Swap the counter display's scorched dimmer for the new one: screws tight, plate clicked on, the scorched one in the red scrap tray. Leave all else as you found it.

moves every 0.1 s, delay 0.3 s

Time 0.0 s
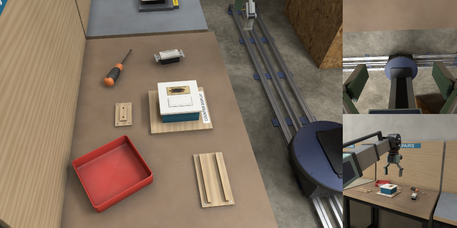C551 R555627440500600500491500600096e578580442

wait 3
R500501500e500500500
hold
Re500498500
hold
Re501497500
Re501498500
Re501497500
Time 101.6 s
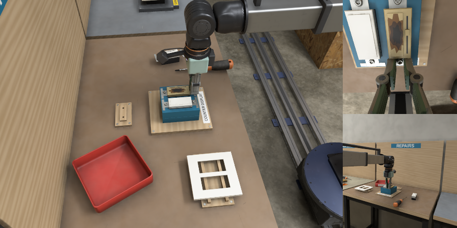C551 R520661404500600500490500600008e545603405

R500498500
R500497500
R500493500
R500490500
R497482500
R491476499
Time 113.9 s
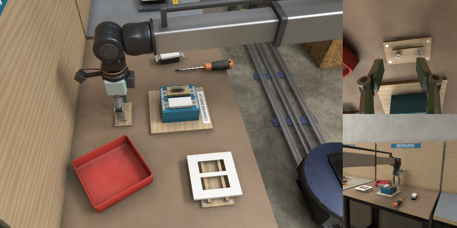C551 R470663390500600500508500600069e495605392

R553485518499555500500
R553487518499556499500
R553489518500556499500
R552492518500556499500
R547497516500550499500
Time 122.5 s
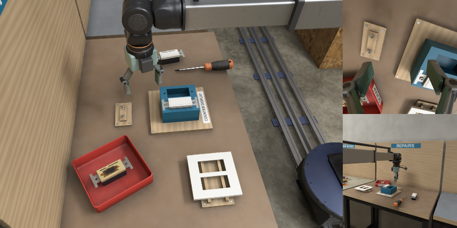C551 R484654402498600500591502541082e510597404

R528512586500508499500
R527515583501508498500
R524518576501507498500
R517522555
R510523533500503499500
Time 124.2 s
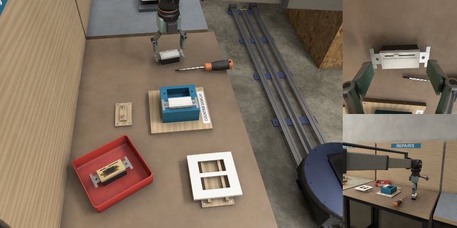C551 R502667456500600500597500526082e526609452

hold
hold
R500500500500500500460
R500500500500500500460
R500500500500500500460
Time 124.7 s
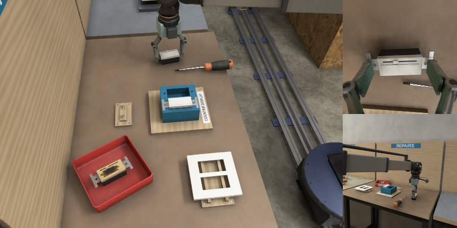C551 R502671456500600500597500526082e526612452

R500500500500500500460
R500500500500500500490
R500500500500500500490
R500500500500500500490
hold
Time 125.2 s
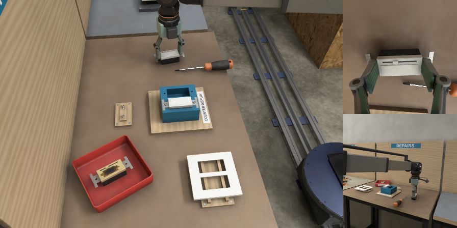C551 R502671456500600500597500526066e526612452

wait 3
R500495500
R500489499
R501477491500501501500
R503468480500502501500
R505464461500504502500
R507464445501505502500
R508468433500506501500
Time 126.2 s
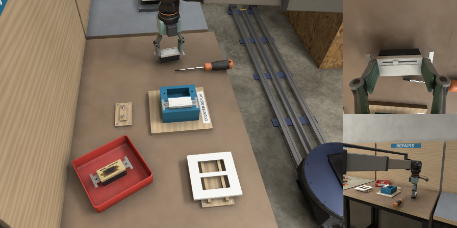C551 R502666454500600500597501525066e527607450

R510473427500506501500
R510478426499506500500
R510483426499506500500
R510490427499506499500
R509495431500506499500
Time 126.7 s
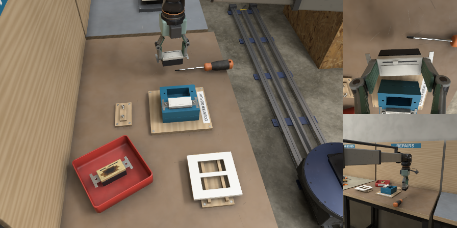C551 R505653430498600500598502518066e531597428

R507499444500505498500
R505501459
R503502476
R502501488499501499500
hold
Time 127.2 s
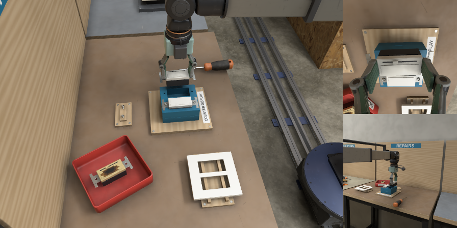C551 R508651406499600500599501510066e533595406

R500500499
hold
hold
R500501500
R500502500
R500504500
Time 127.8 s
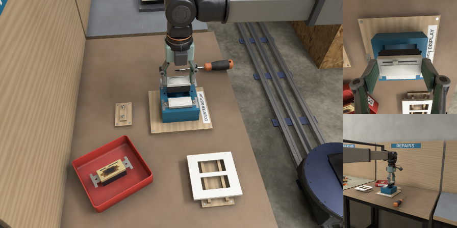C551 R508652403500600500600500509066e533595404

R500506500
R500507500
R500508499
R500508499
R500508500
R500508500
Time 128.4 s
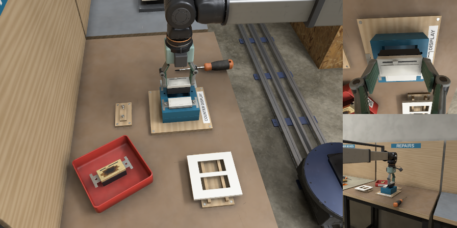C551 R508654403500600500600500509066e533597404

R500508500
R500508500
R500507500
R500507500
R500507500
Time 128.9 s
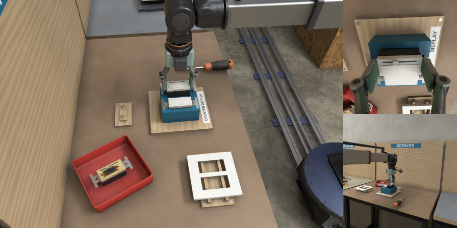C551 R508656402500600500600500509066e533599404

R500508500
R500508500
R500507500
R500506500
R500505500500500500513
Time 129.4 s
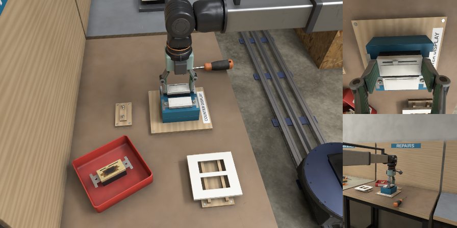C551 R508659402500600500600500509066e533602404

hold
hold
hold
hold
hold
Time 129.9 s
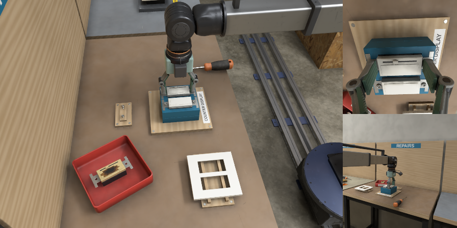C551 R508662402500600500600500509079e533604404

R500493500
R499485500500499500460
R494477498500494500460
R487475495500486501460
R477480492500476501460
R468487489500467502482
R462495487500461501500
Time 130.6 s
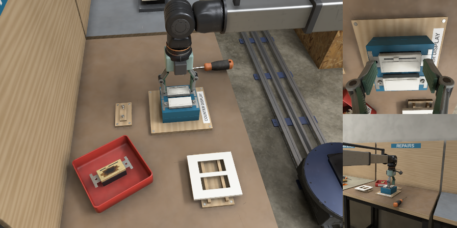C551 R507658402500600500599500512050e532599404

R459501486501457501500
R459505486501456501500
R459508486501456501500
R460511486500457501500
R459513486500457500500
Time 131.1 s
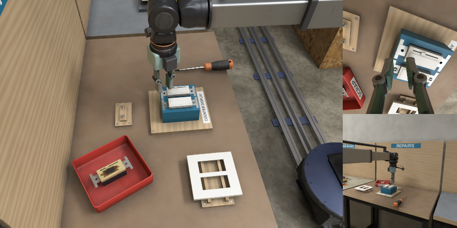C551 R495654398499600500583501555020e519597399

R459515486501456500500
R459517486501456500500
R460520486501458500500
R463521487500461499500
R470519490500468499500
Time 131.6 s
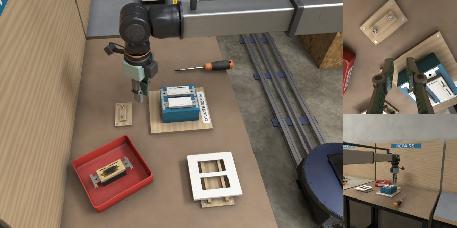C551 R479658393499600500539501592020e503601395

R479516493500476499500
R488510496
R494505498500493500500
hold
hold
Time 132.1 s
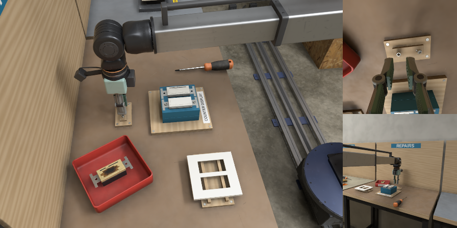C551 R467665389500600500497500600020e492607391

hold
hold
R500503500
R500506500
R500512500
R499515500
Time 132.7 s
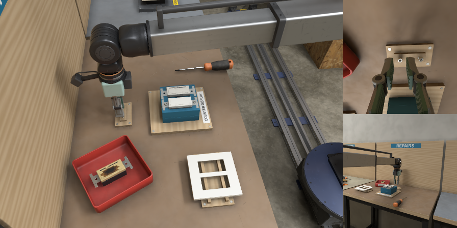C551 R465666388500600500490500600020e490608391

R499515500
R499513500
R500508500
hold
hold
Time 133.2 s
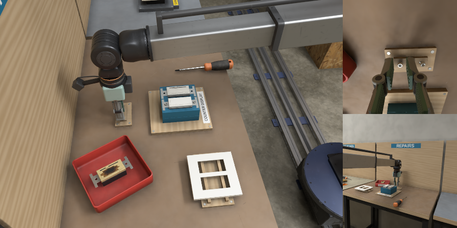C551 R465671388500600500490500600020e490612391

hold
R500500500500500500480
hold
hold
hold
hold
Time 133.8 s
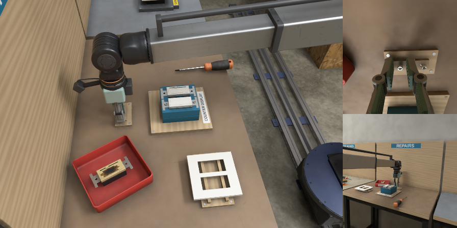C551 R465672388500600500491500600020e490613391

hold
R500499500
R500497500
R500493500
R501489500
R503481501
R509474504
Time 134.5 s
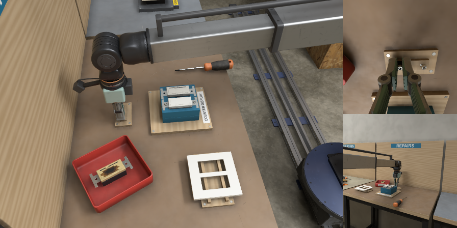C551 R465672388500600500491500600008e490613391

R523470510
R539470517
R551473522
R557478525
R557484525
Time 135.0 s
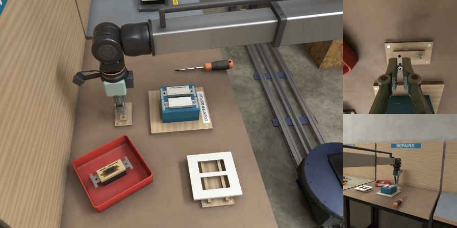C551 R469664390500600500491500600008e495604393

R554489523
R544494519
R532498514
R518500508
R509501504
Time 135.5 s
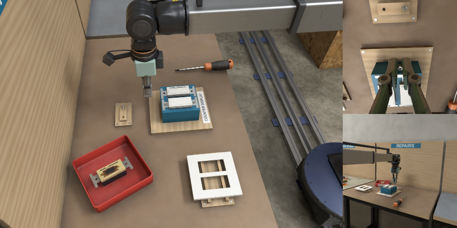C551 R490656399500600500491500600008e517599401

hold
hold
R500500500
hold
hold
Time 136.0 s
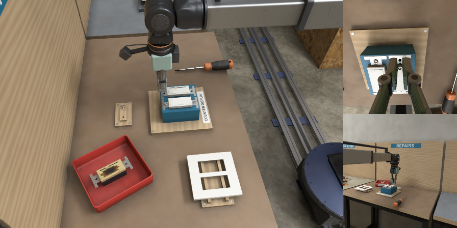C551 R496656402500600500490500600008e521599403

R500502500
R500505500
R499507500
R499508500
R499507500
R500506500
R500505500
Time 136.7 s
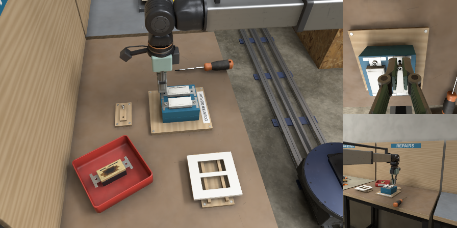C551 R496657402500600500491500600008e521600403

R500505500
R500504500
R500504500
hold
hold
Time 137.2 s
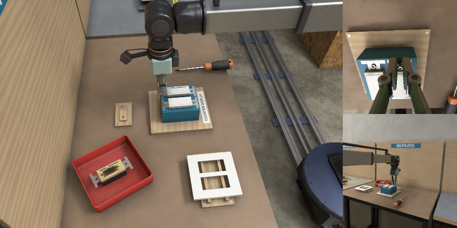C551 R496660402500600500491500600008e521602403

hold
hold
hold
R500500500500500500512
hold
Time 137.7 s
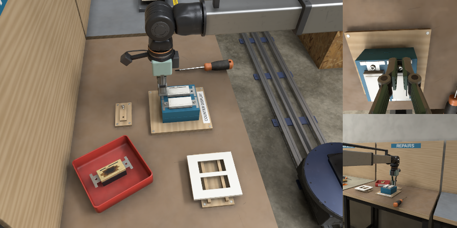C551 R496661402500600500490500600008e521603403

hold
hold
hold
hold
R500493500
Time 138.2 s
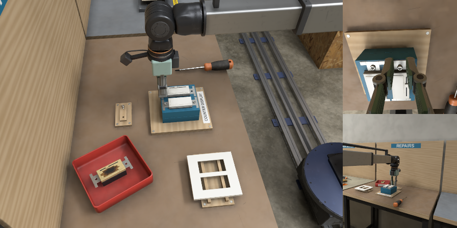C551 R496661402500600500491500600020e521603403

R498487499
R490483498
R479487497
R461500494
R447514492
R438524491
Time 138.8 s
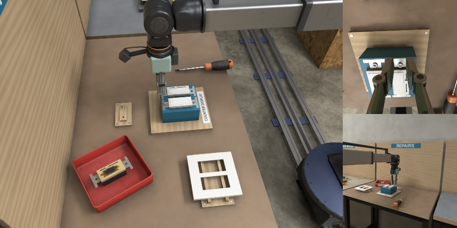C551 R495657401500600500491500600020e521600403

R438527491
R449523493
R463517494
R479510497
hold
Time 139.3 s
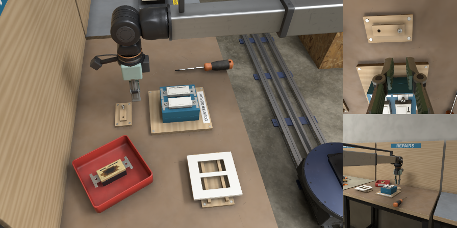C551 R473664398500600500491500600020e497606400

hold
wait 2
R500503500
R500507500
R499513500
R499516500
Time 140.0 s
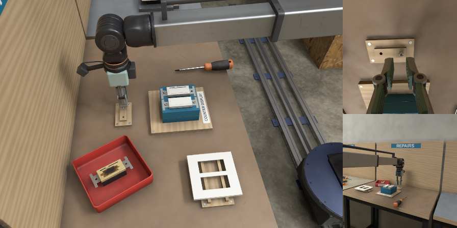C551 R467666398500600500491500600020e492608399

R499515500
R500512500
R500508500
hold
hold
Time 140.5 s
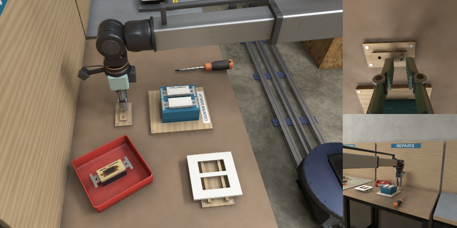C551 R467670398500600500491500600020e492612399

hold
hold
R500500500500500500480
hold
hold
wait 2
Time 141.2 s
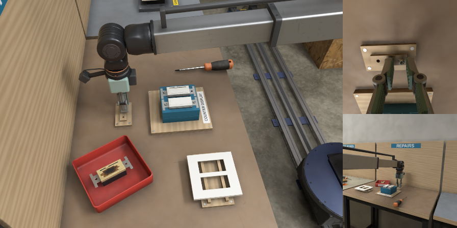C551 R467672398500600500491500600020e492614399

hold
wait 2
R500498500
R500497500
R500493500
R501490500
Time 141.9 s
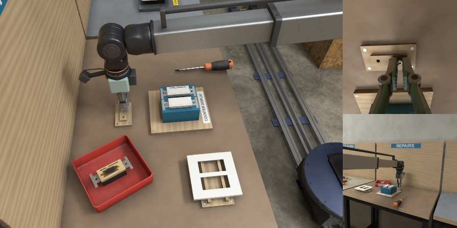C551 R467672398500600500491500600007e492613399

R503481501
R508473501
R523465503
R540462505
R554465507
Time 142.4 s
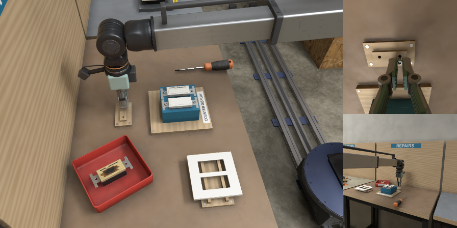C551 R468667398500600500491500600007e493609400

R561471508
R563479508
R564484507
R564491507
R563496508
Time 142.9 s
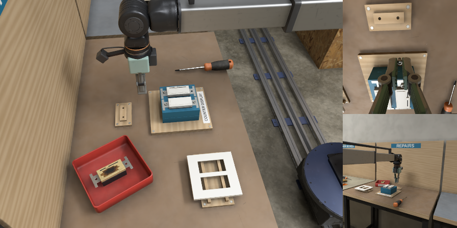C551 R487655400500600500491500600007e512598402

R562502508
R558508507
R547511506
R534511504
R520508503
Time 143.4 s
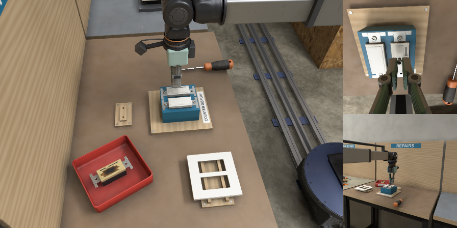C551 R509653402500600500490500600007e531596404

hold
hold
hold
hold
R500501500
